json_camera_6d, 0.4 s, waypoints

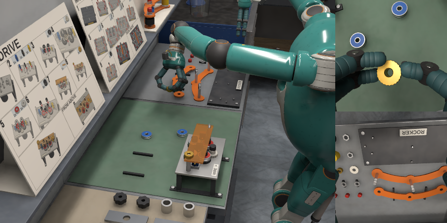R 313 -354 1880, 0 86 52, -22 50 -84, 126, tips 0 -75 146, 12 74 147, -12 74 147. L 2 -76 1675, -20 98 -8, -83 -13 54, 17, tips 0 18 128, 12 -13 128, -12 -19 131. Base. Camera 919, 0 -86 -52
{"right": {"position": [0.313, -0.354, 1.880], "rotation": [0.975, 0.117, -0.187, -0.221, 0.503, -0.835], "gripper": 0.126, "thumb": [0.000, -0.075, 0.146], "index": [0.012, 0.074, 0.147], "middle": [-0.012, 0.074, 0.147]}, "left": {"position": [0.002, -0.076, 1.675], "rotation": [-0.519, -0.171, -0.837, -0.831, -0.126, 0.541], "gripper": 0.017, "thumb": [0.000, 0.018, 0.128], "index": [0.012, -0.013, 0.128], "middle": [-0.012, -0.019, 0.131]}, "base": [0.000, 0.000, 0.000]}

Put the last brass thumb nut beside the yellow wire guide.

{"right": {"position": [0.312, -0.353, 1.880], "rotation": [0.975, 0.117, -0.187, -0.221, 0.503, -0.835], "gripper": 0.126, "thumb": [0.000, -0.075, 0.146], "index": [0.012, 0.074, 0.147], "middle": [-0.012, 0.074, 0.147]}, "left": {"position": [0.033, -0.089, 1.612], "rotation": [-0.091, -0.077, -0.993, -0.984, 0.158, 0.078], "gripper": 0.002, "thumb": [0.000, 0.013, 0.127], "index": [0.012, -0.012, 0.128], "middle": [-0.012, -0.012, 0.128]}, "base": [0.000, 0.000, 0.000]}
